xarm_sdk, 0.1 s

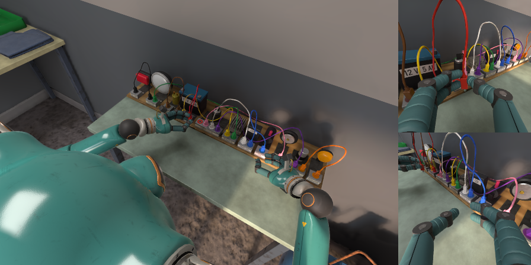R 481 -245 108, 58 65 -49, 74 -67 -1, 20, tips 0 -19 145, 12 18 147, -12 18 147. L 508 84 104, 82 -53 -22, -54 -84 1, 8, tips 0 12 144, 12 -12 146, -12 -13 146. Base. Camera 12 -221 729, 57 29 -77, 50 -86 5
right.set_servo_cartesian([480.8, -244.9, 107.9, -179.4, -60.5, 47.1])
right.set_gripper_position(132)
right.move_thumb(0.0, -18.9, 145.5)
right.move_index(11.5, 17.8, 146.5)
right.move_middle(-11.5, 17.9, 146.5)
left.set_servo_cartesian([507.5, 84.0, 103.9, 177.7, -77.1, -30.4])
left.set_gripper_position(52)
left.move_thumb(0.0, 12.0, 144.4)
left.move_index(11.5, -12.1, 145.9)
left.move_middle(-11.5, -13.4, 146.5)
base.move(0.0, 0.0, 0.0)

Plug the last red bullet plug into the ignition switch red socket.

right.set_servo_cartesian([480.6, -245.0, 106.8, -179.2, -60.5, 46.9])
right.move_thumb(0.0, -18.8, 145.5)
right.move_index(11.5, 17.9, 146.5)
right.move_middle(-11.5, 18.1, 146.5)
left.set_servo_cartesian([537.9, 76.2, 96.9, 219.7, -80.5, -67.6])
left.set_gripper_position(0)
left.move_thumb(0.0, 5.0, 141.4)
left.move_index(11.5, -7.1, 144.0)
left.move_middle(-11.5, -6.4, 143.5)
base.move(0.2, 0.0, 0.0)
